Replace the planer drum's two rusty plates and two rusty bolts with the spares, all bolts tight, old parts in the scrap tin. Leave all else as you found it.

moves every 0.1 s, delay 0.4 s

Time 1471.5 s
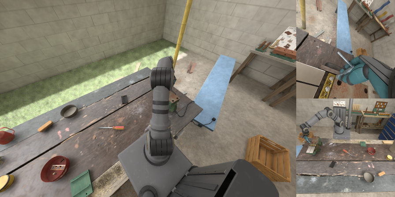C551 R541641401471595490594530516001t513533604i520550606m505545604e513563326 E462552

R498505500501500500500t502509497i498490496m501499500
R497502499
R496501498
R495500498501500499500
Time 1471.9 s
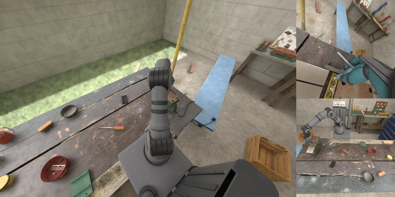C551 R539644402474596492595527516001t513533604i520550606m505545604e511563327 E462552

R494500497504501494500
R493500496508501487500
R492500496512502482500
R491500495513502479500
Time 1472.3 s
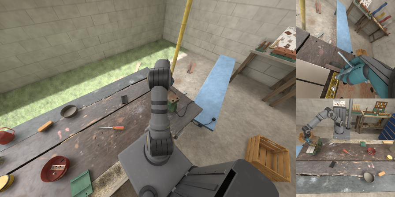C551 R538645401474596493595527516001t513533605i520550606m505545604e511563327 E462552

R492500496513502480500
R493500497512502482500t500509496m500501500
R496500499
R498500500503500495500
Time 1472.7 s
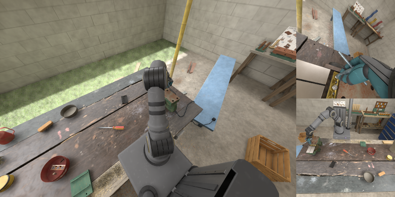C551 R537645400486599501598514517002t514533605i520550606m506545604e507561324 E462552

R499500502498500498500
R499500504494500498500
R498500505493500496500
R497500505492500495500
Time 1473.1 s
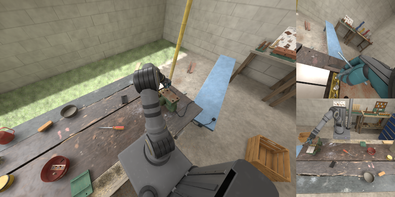C551 R536645400503599512599495515002t513533604i520550606m505545604e499560321 E462552

R496500505492500495500
R496500505493500496500
R498500503497500498500
R500500500501500501500
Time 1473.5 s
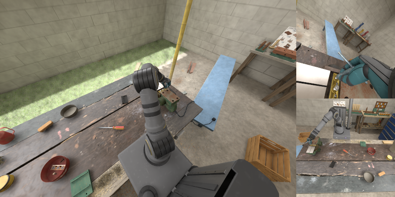C551 R536645401505600507599494516002t513533604i520550606m505545604e498561323 E462552

R501499498503500502500
hold
hold
hold
